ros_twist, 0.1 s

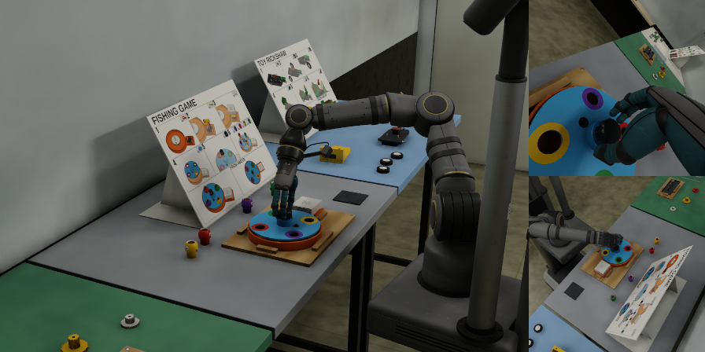R 430 111 71, 0 1 -100, -18 98 1, 42, tips 13 12 104, 21 67 105, 5 67 105. Base. Camera -413 1419 761, 53 -77 -36, -82 -57 0

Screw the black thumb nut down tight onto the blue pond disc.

twist: {linear: {x: 0.000, y: 0.000, z: 0.000}, angular: {x: -0.02, y: -0.02, z: 1.75}}
gripper: {position: 0.042}
thumb: {thumb_x: 0.000, thumb_y: 0.000, thumb_z: 0.000}
index: {index_x: 0.000, index_y: 0.000, index_z: 0.000}
middle: {middle_x: 0.000, middle_y: 0.000, middle_z: 0.000}
cmd_vel: {linear: {x: 0.000, y: 0.000}, angular: {z: 0.00}}
